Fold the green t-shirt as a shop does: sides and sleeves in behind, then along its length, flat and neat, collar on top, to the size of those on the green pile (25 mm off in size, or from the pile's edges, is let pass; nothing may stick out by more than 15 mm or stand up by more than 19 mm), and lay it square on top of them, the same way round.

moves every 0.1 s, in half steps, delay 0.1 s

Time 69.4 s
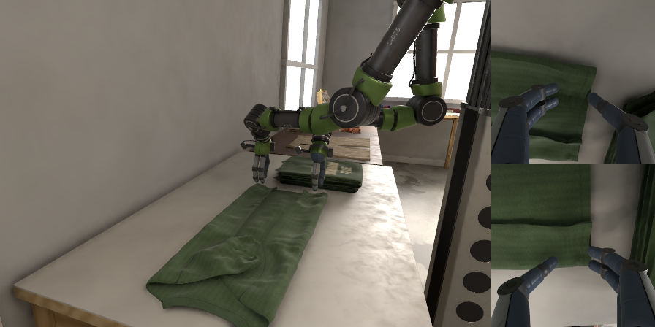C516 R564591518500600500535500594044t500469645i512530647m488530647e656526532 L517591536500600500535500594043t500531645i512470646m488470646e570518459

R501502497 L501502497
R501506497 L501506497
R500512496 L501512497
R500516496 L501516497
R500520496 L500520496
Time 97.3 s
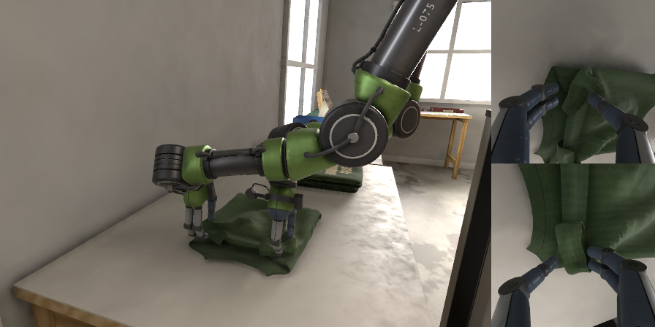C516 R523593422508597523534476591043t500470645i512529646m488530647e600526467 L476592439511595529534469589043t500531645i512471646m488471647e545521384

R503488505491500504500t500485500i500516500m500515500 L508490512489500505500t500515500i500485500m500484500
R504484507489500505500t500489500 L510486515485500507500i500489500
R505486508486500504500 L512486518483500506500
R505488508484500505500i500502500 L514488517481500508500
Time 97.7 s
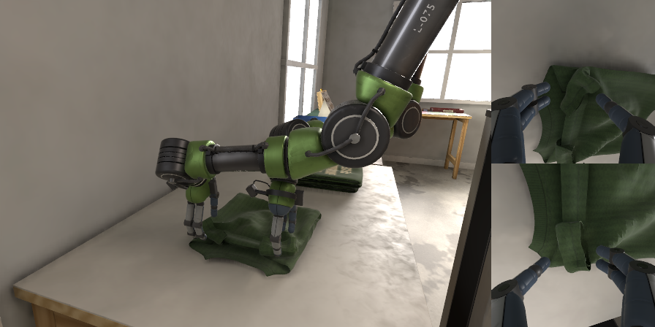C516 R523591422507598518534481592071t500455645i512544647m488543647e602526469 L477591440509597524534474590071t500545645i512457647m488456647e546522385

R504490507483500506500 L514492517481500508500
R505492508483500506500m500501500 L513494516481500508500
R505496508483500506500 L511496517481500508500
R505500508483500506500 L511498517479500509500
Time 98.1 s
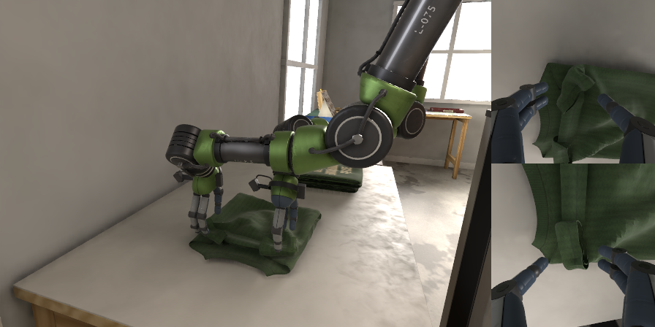C516 R524589423503600508535491593075t500453646i512546647m488545647e606527472 L479590443504599513535487593074t500546645i512455647m488455647e549523387

R505504508481500508500 L513502516477500508500
R505508508479500509500 L513506516475500509500
R505512508479502509500 L511508514476500511500
R504512507479502509500 L509512511476500511500
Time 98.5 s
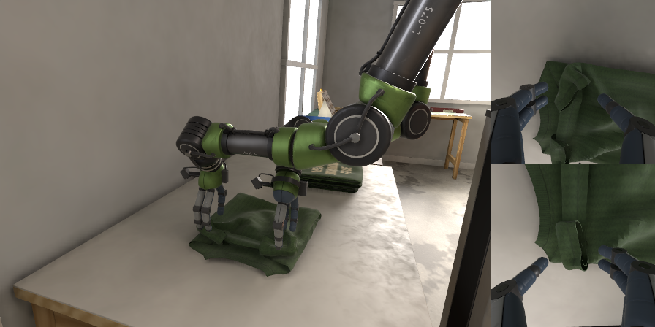C516 R524590425499600497535503594075t500453646i512546647m488545647e611528475 L480590445500600499535501593074t500546645i512455647m488454647e550522389

R503514505485500507500 L506514506483500506500
R504514502 L504514502
R503516501 L502516499
R502516499 L502518496
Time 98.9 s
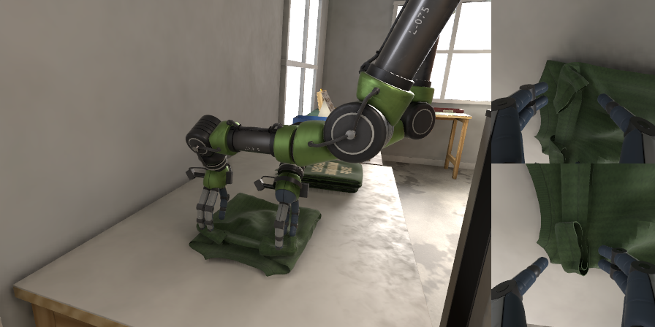C516 R525592425495599487535514593075t500453646i512546647m488545647e615528477 L481593447495599487535513593074t500546645i512455647m488454647e550522392

R501514497 L501514497
R501512497 L501512497
R500508496 L501506497
R498502494 L500502493
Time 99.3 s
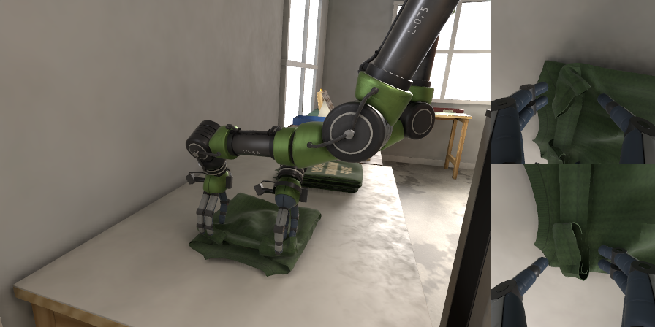C516 R525595425495599487535514593075t500453646i512546647m488545647e614528477 L481596446495599487535513593074t500546645i512455647m488454647e550522392

R496498486 L497500485
R493498478 L492498477
R490500470 L489498469
R488500467 L487498465
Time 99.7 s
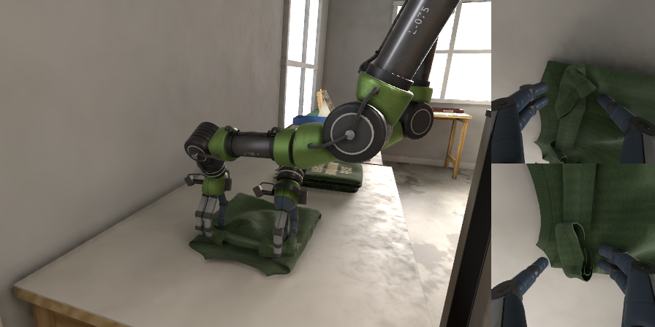C516 R524596423495599487535514593075t500453646i512546647m488545647e613528476 L480596444495599487535513593074t500546645i512455647m488454647e550522391

R487498465 L485500462
R486498464 L485500462
R486498464 L486498464
R488498467 L488498467
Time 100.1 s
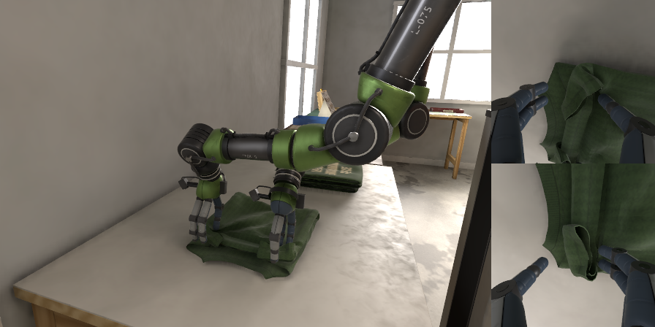C516 R521596417495599487535514593075t500453646i512546647m488546647e608527474 L478596438495599488535513593075t500547645i512455647m488454647e550522389

R493498478 L492498477
hold
hold
hold
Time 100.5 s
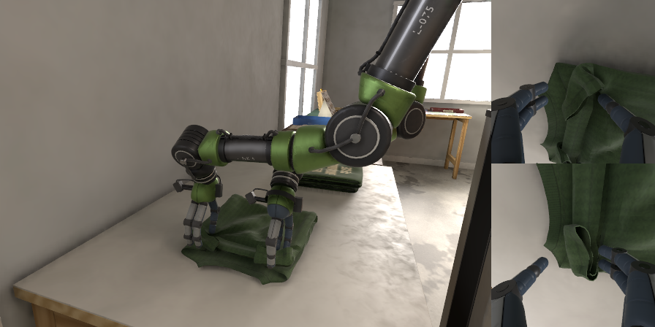C516 R519596413495599487535514593075t500453646i512546647m488546647e606527472 L476596433495599488535513593075t500547645i512455647m488454647e549522388

hold
hold
R502496499 L502496499
R501492497 L502490496
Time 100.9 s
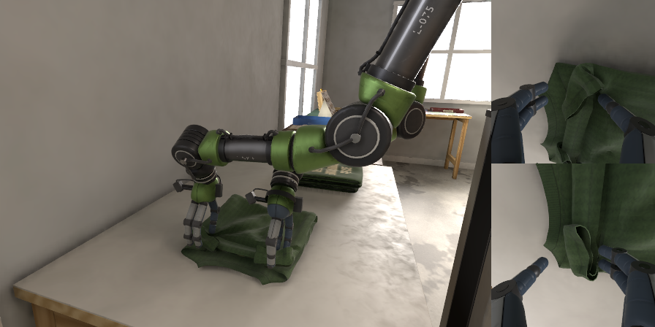C516 R519596413495599487535514593075t500453646i512546647m488546647e606527472 L476596433495599487535513593075t500547645i512455647m488454647e549522388

R500488493 L500486493t500500501
R499484491 L498484489
R497484488 L497484488
R496484486 L497484485
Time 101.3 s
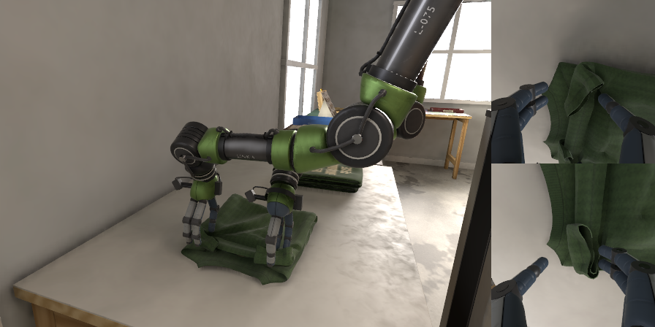C516 R519594412495599487535514593075t500453646i512546647m488546647e605527472 L475594432495599488535513593075t500547646i512455647m488454647e550523387

R494486483 L495486482
R495488482 L492488481t500499499
R495492482 L494492480
R495496482 L494494480
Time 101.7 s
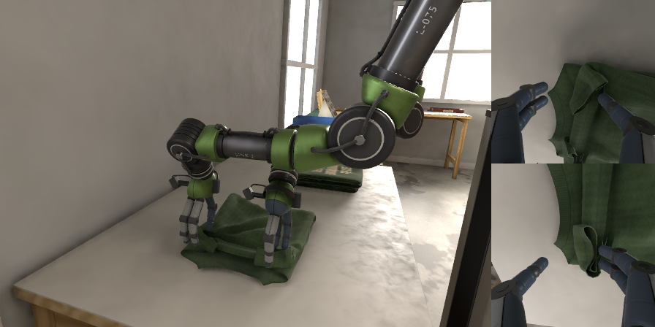C516 R518591409495599487535514593075t500453646i512546647m488546647e604527471 L474592429495599488535513593075t500547646i512455647m488454647e550523386

R495496482 L494496480
R494498480 L492498481
R494498480 L492498481
R492498481 L494498480
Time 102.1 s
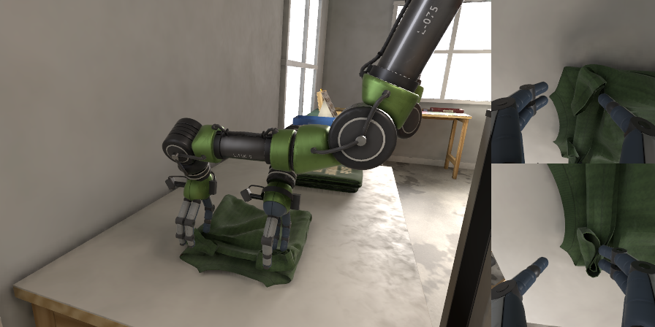C516 R517591405495599487535514593075t500453646i512546647m488546647e601526469 L473592425495599488535513593075t500547645i512455647m488454647e550523385

R492498481 L494498480
R492498481 L494498480
R494500480 L491500479
R494500480 L493500478
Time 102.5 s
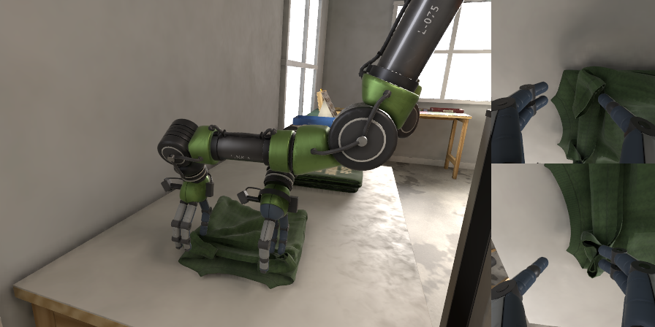C516 R515591402495599487535514593075t500453646i512546647m488546647e599526467 L471592422495599488535513593075t500547645i512455647m488454647e549523385

R494502480 L493502478
R492502481 L494502480
R495504482 L492502481
R495502482 L492502481
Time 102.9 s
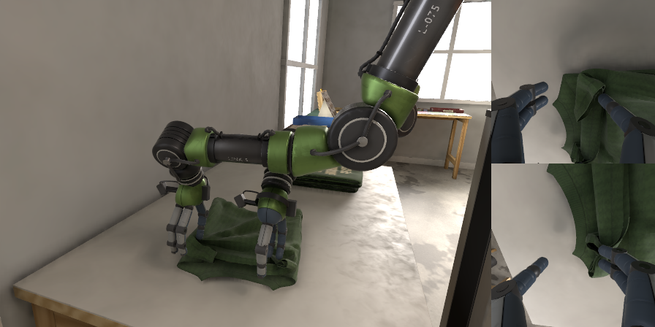C516 R513592398495599487535514593075t500453646i512546647m488546647e596525465 L470592418495599488535513593075t500547645i512455647m488454647e548523384

R496498483 L495498482t500499501
R496496486 L496496483
R497490488 L496488486
R498484489 L497484488t500499500
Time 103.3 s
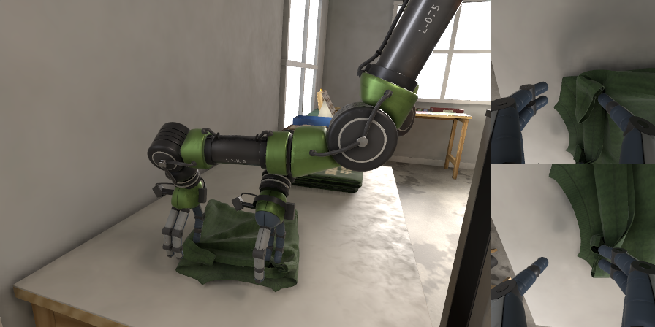C516 R512592395495599487535514593075t500453646i512546647m488546647e594524463 L468592415495599488535513593075t500547646i512455647m488454647e548523383

R499482491 L499482491
R498484494 L501486494t500500499
L501490497
hold
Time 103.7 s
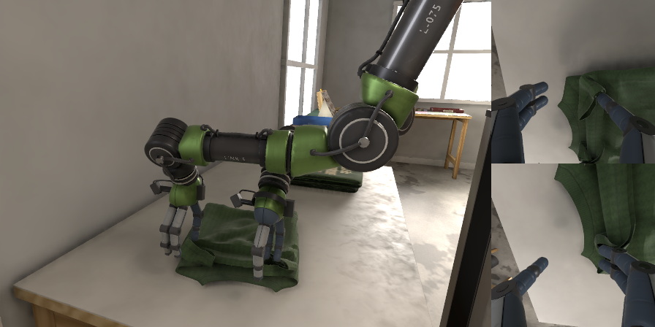C516 R512589393495599487535514593075t500453646i512546647m488546647e593524462 L468590413495599488535513593074t500546646i512455647m488454647e548523382

hold
hold
R503498501
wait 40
R503496505 L504496502
R505494508502500499500 L505496504
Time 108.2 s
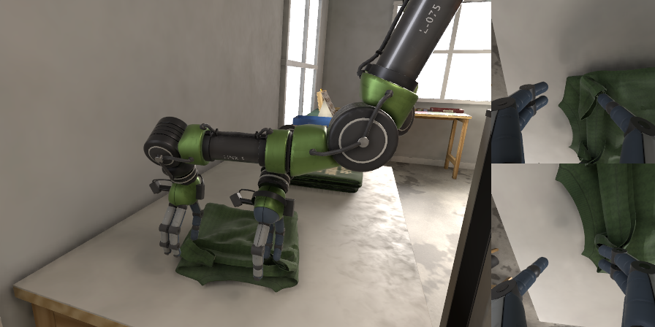C516 R512589393495599487535514593075t500453646i512546647m488546647e593523462 L468589413495599487535513593074t500546645i512455647m488454647e548523382

R506492513 L505494508
R506490517503500498500 L507494510
R509488525505500497500 L508492512
R511486531506500498500 L509492513
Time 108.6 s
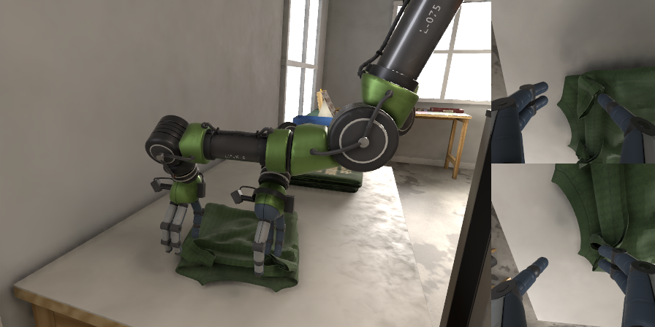C516 R512587395496599488535512593075t500453646i512546647m488546647e594524463 L468589414495599487535513593074t500546645i512455647m488454647e548523382

R514490536506500498500 L508492516
R516492540506500498500 L508494516
R517494544508500497500 L509494513
R517496551 L509496513
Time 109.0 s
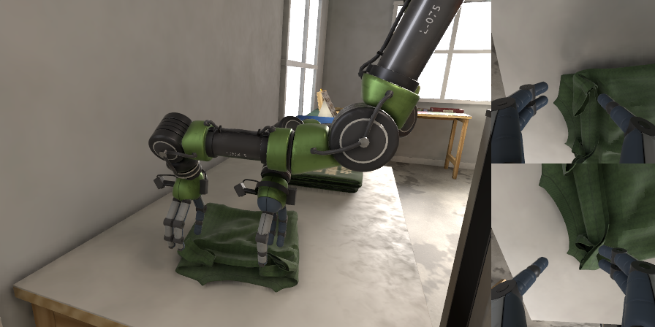C516 R514586402497600492535508593075t500453646i512546647m488546647e596525465 L469588416495599487535513593074t500546645i512455647m488454647e548523383

R518498557506500498500 L509500513
R519500562505500497500 L509502513
R520502568505500497500 L509504513
R520502568505500497500 L509504513
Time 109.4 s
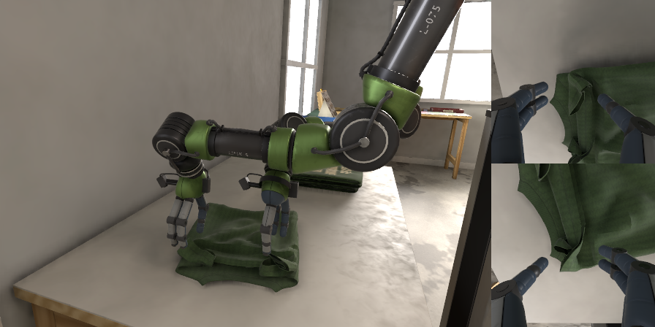C516 R517586412499600496535505594075t500453646i512546647m488546647e601526469 L470588419495599487535513593074t500546645i512455647m488454647e549523384

R519502566504500500500 L509504511
R518502560504500500500 L508504509
R515504550504500500500 L507506507
R513506542504500500500 L504506507
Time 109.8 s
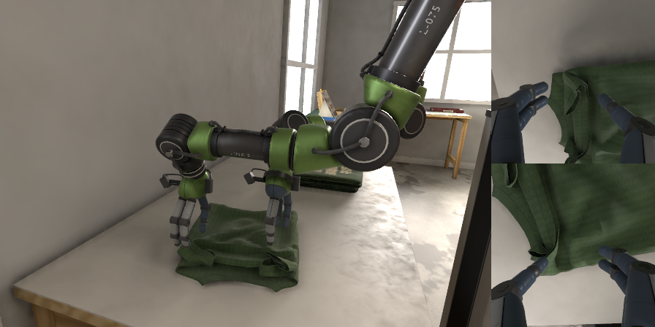C516 R520586424499600498535502594075t500453646i512546647m488546647e606527473 L471589421495599487535513593074t500546645i512455647m488454647e550523384

R510510534 L503506505
R508516531502500499500 L503506505
R506524524 L505508504
R507530522 L506508501
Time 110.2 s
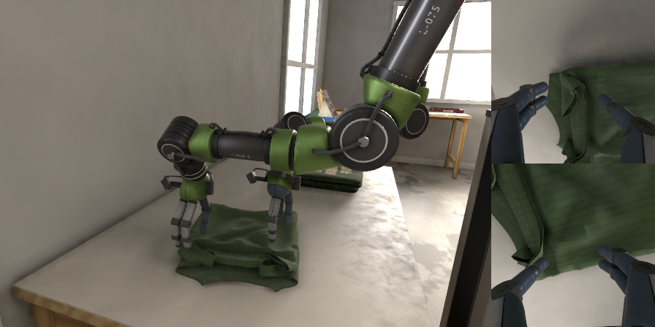C516 R521589430500600500535500594075t500453646i512546647m488546647e609528475 L472590422495599487535513593074t500546645i512455647m488454647e550523384

R506534517 L506508501
R504534514 L503506501
R503530508 L503504501
R503526505
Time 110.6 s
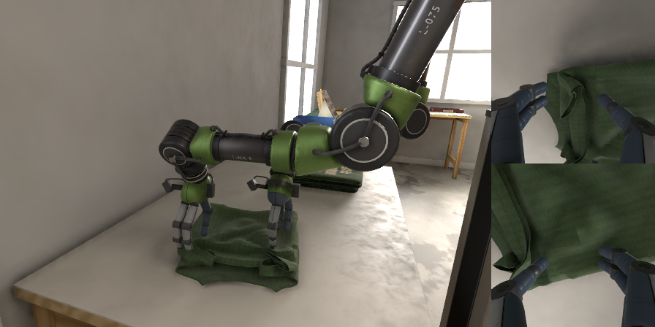C516 R522595433500600500535500594075t500453646i512546647m488546647e610528475 L472592422495599487535513593074t500546645i512455647m488454647e550523384

R502522503
R502522503 L503500501
R501518502
R503516501 L503502501
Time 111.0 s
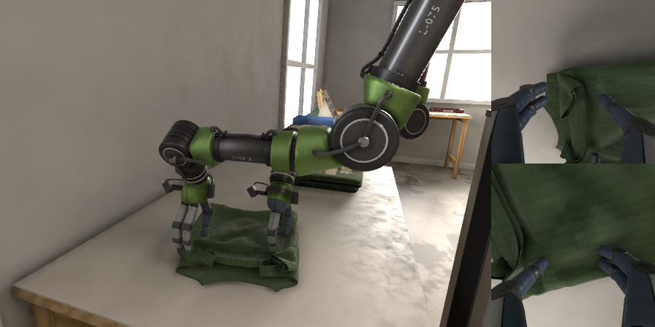C516 R522599433500600500535500594075t500453646i512546647m488546647e610528475 L472592422495599487535513593074t500546645i512455647m488454647e550523384

R503510501 L502500499
R503508501
L500498500
hold
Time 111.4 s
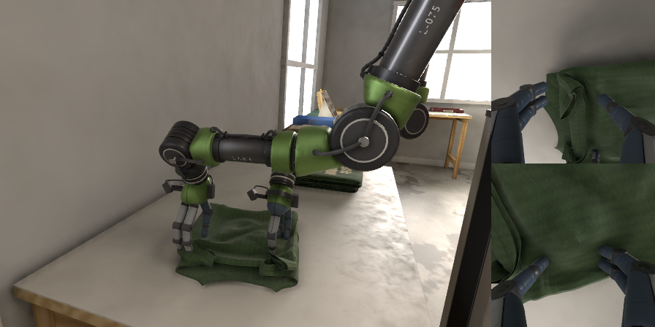C516 R522601434500600500535500594075t500453646i512545647m488546647e609528475 L472592422495599487535513593074t500546645i512455647m488454647e550523384

hold
R503502501
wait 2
L502502499
L502506499
L501510497
L501512494
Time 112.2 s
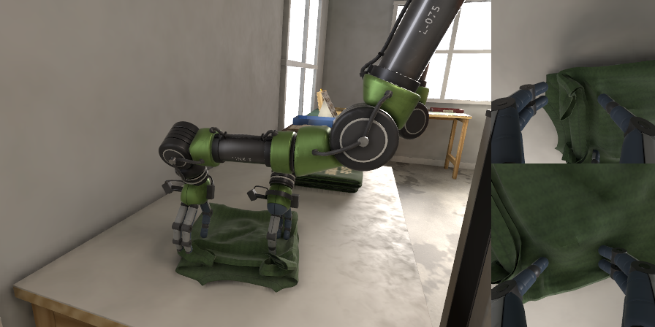C516 R522601433500600500535500594075t500453646i512545647m488546646e609528475 L472593422495599487535513593074t500546645i512455647m488454647e549523384

L499510491
L497506488
L496504483
Rm500499500 L497502481
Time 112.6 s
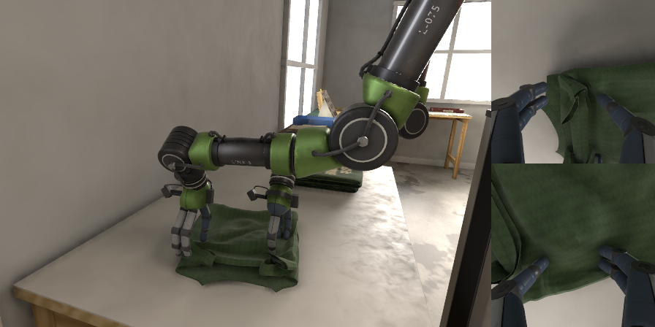C516 R522601433500600500535500594075t500453646i512545647m488546646e609528475 L472595420495599487535513593074t500546645i512455647m488454647e549523384

L498500478
L496500476
Rt500499500 L496500476
Ri500501500 L498498478
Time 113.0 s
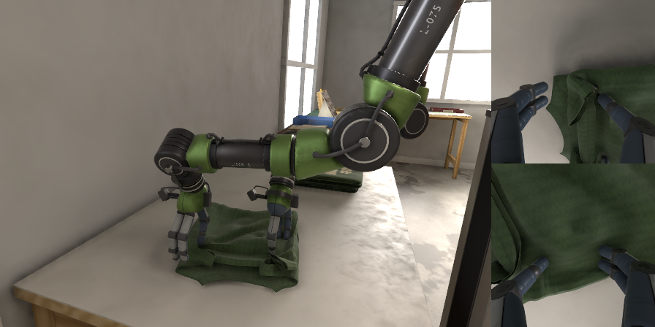C516 R522601434500600500535500594075t500453646i512545647m488546646e609528475 L471595417495599488535513593075t500547645i512455647m488454647e549523383

Rm500500501 L498496478
L498496478t500500501
L498496478
L498496478
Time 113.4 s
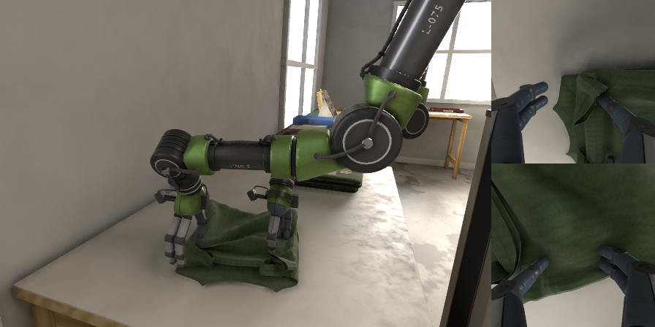C516 R522601433500600500535500594075t500453645i512545647m488546647e609528475 L470595413495599488535513593075t500547645i512455647m488454647e549523382

L498494478
L498496478
L496496479t500498500
L496498479
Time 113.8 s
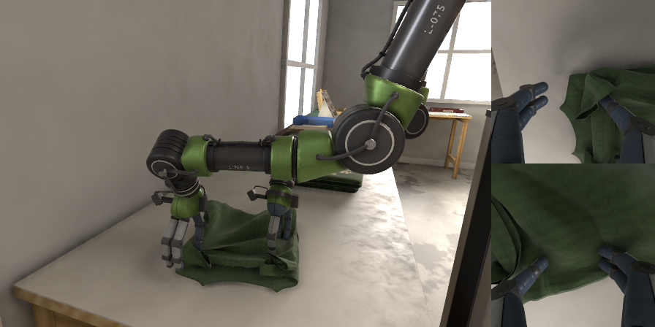C516 R522601433500600500535500594075t500453645i512545647m488546647e609528475 L469595409495599488535513593076t500548646i512455647m488454647e549523381

L496498479
Rm500500499 L498500478t500497499
L498500478
L496500476
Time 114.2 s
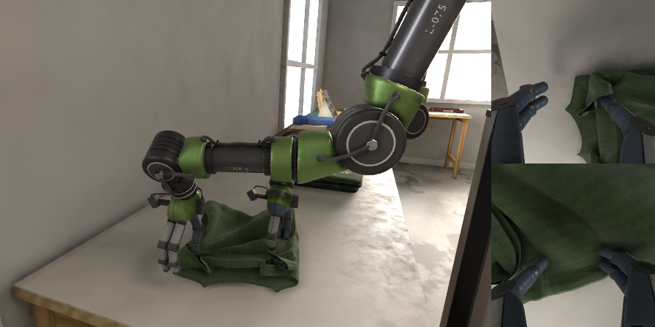C516 R522601433500600500535500594075t500453645i512545646m488545647e609528475 L468595405495599488535513593076t500548646i512455647m488454647e549523380

L496498479
L496498479t500501500
L496498479
L498500478
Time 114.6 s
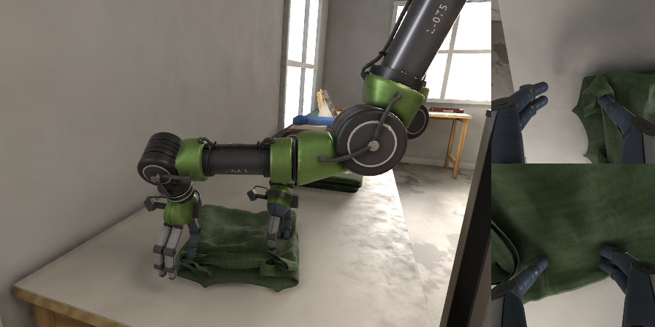C516 R522601433500600500535500594076t500453645i512546646m488546646e609528475 L467595401495599488535513593074t500546645i512455647m488454647e548523379

Rt500501500m500500501 L499500479
Ri500501501 L498502478
L498502478
L496502476
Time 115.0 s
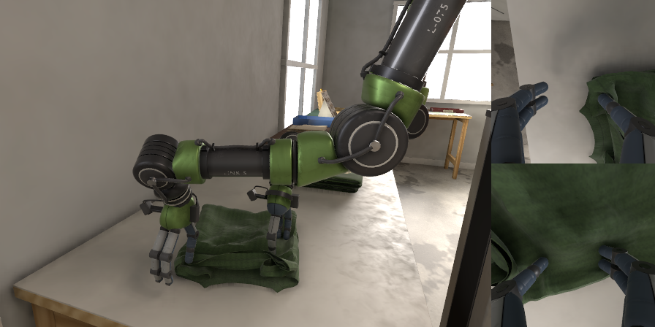C516 R522601433500600500535500594075t500453645i512546647m488546647e609528475 L467595397495599488535513593075t500547645i512455647m488454647e548523378

L498500478
Rt500499500 L498500478
Ri500501500 L497500481
L497500481
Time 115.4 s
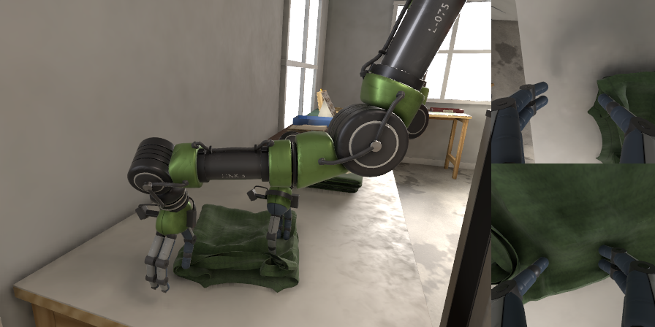C516 R522601433500600500535500594075t500454645i512546647m488546647e609528475 L466596393495599488535513593075t500547645i512455647m488454647e547523377

L498498482
Ri500500499 L499496484
L499492487
L499486487
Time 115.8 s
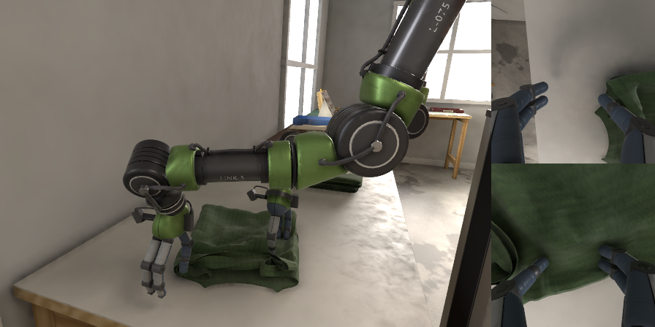C516 R522601433500600500535500594075t500453645i512546647m488546647e609528475 L465596389495599488535513593075t500547645i512455647m488454647e547523376

L498480489
L499478491
L501482494
L502486496
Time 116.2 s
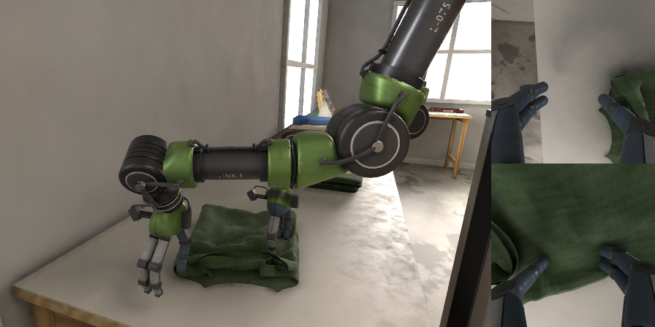C516 R522601433500600500535500594075t500453645i512546646m488546647e609528475 L465593387495599488535513593075t500547645i512455647m488454647e547523375

hold
L502496499
Rm500500499
hold
Ri500500501
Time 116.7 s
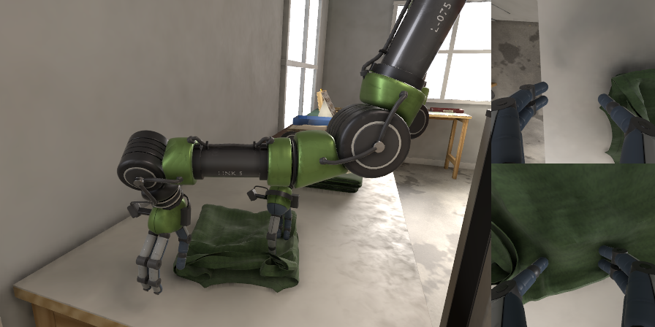C516 R522601433500600500535500594075t500453645i512546646m488546646e609528475 L465591386495599487535513593075t500547645i512455647m488454647e547523375

hold
Rm500500501 L504496502
L506492506500498500500
L511488510499496498500
L513486513498496497500
Rt500500501 L518484517497496495500
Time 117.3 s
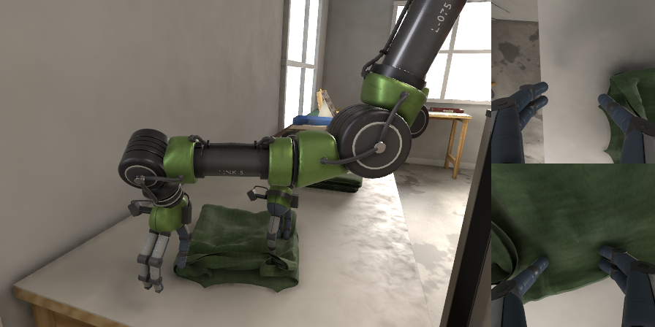C516 R522601433500600500535500594075t500453645i512546647m488546647e609528475 L465591387496599487534513593075t500547645i512455647m488454647e547523375

L522482519498494494500
L525482524498494494500
Rt500500499 L529484526498494494500
Rt500500499 L533486529498494494500
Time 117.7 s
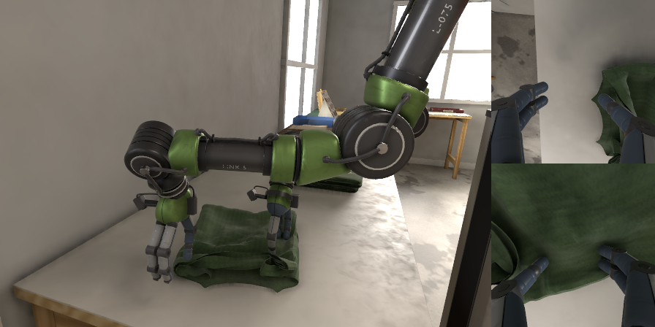C516 R522601433500600500535500594075t500453646i512546647m488546647e609528475 L468588390500599486532514594075t500547645i512455647m488454647e549523376

Rt500501500i500498500m500497500 L536490529498492494500
Rt500506500i500495500m500494500 L537494531497492492500
Rt500505500m500495500 L541496533496490491500
L547498539498490489500
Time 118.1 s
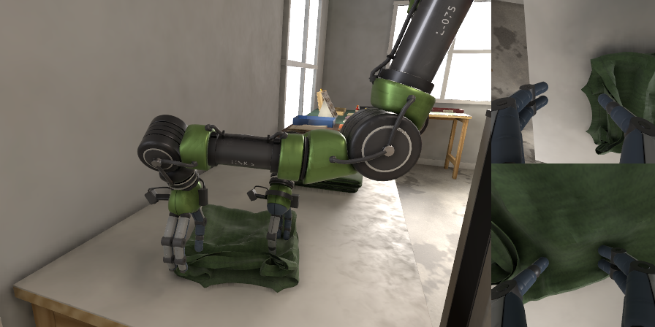C516 R522601433500600500535500594073t500454646i512545647m488544647e609528475 L474586395504599485528514595075t500547645i512455647m488454647e553524377

Ri500497500m500496500 L553500542498488489500
L558502546498488489500
Rm500497500 L560502545498488489500
L559502543500490488500
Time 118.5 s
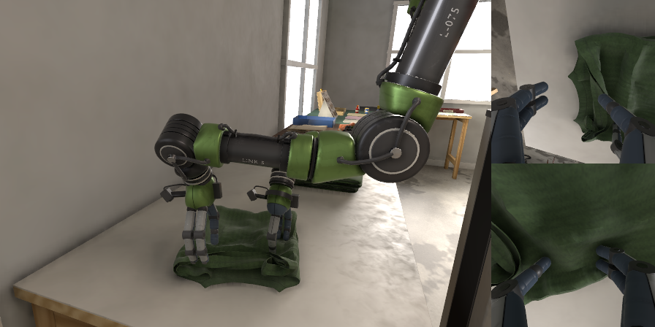C516 R522601434500600500535500594068t500457645i512542647m488542647e609528475 L483586403512598483522514597075t500547645i512455647m488454647e558526378

L556502538500490488500
Rt500501500 L550504532498490489500
L542506525499490491500
L537510521
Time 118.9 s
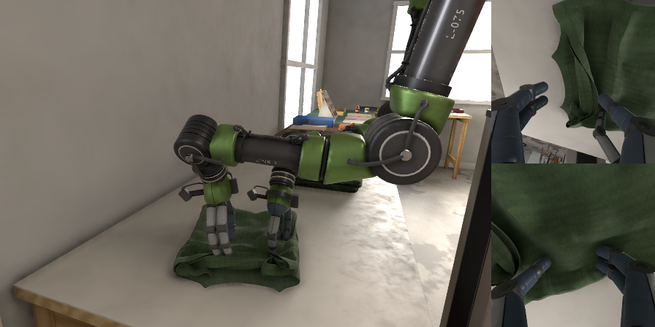C516 R522601434500600500535500594067t500457645i512542647m488541646e609528475 L493587410519597483517513598075t500547645i512455647m488454647e562527379

L534516516
Rm500499500 L530522514
L524526511
L518526505
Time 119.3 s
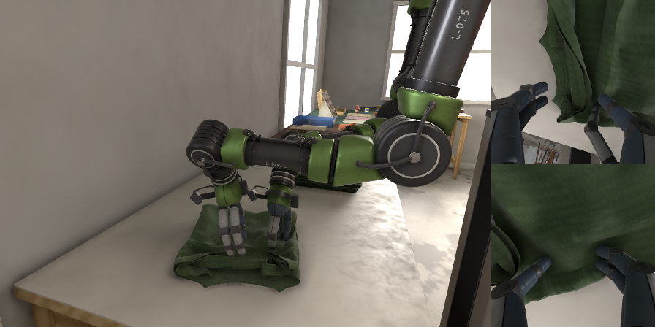C516 R522601434500600500535500594067t500457645i512542647m488541646e609528475 L499589413522596484515513598075t500547645i512455647m488454647e566527378

L511524502
L507522500
L504522500
L503518498
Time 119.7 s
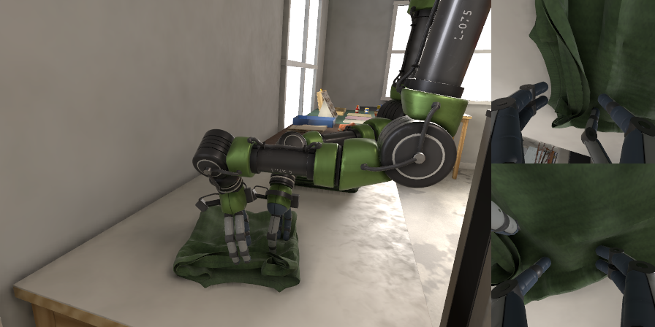C516 R522601434500600500535500594067t500457645i512542647m488541646e609528475 L501594414522596484515513598075t500547645i512455647m488454647e568527378

L502516499
L502512499
L503508501
Ri500499500 L503504501
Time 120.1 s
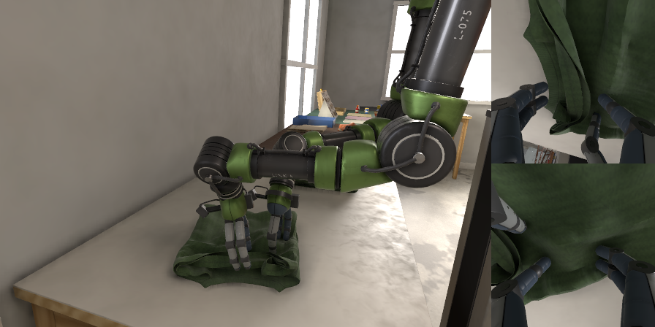C516 R522601434500600500535500594067t500457645i512542647m488541646e609528475 L501597413522596484515513598075t500547645i512455647m488454647e567527378

hold
hold
hold
L501500497
L500500493
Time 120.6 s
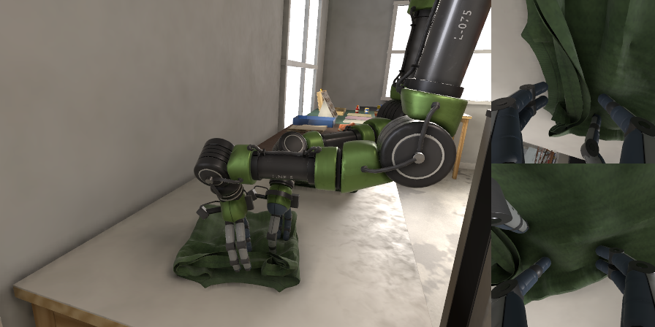C516 R522601434500600500535500594067t500457645i512542647m488541646e609528475 L501598414522596484515513598075t500547645i512455647m488454647e567527378

L499500484
L500500478
L499500477
L500500474
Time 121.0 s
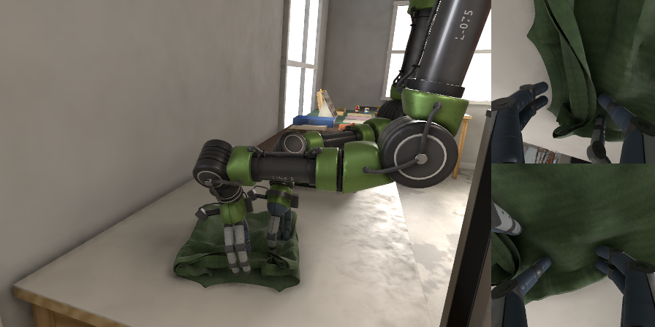C516 R522601434500600500535500594067t500457645i512542647m488541646e609528475 L501598411522596484515513598075t500547645i512455647m488454647e568527378

L500500474
L500500474
L498498475
L500496474
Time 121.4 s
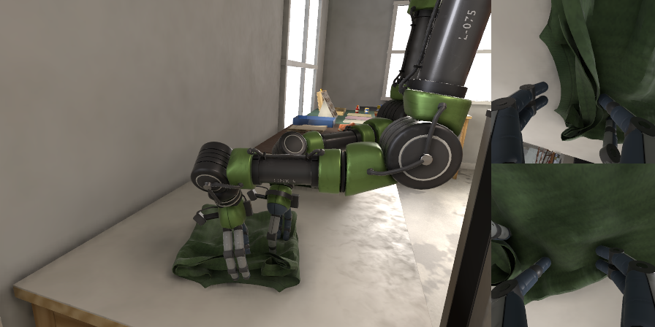C516 R522601434500600500535500594067t500457645i512542647m488541646e609528475 L501598406522596484515513598075t500547645i512455647m488454647e568527377

L500494474
L500494474
L498496475
L498498475
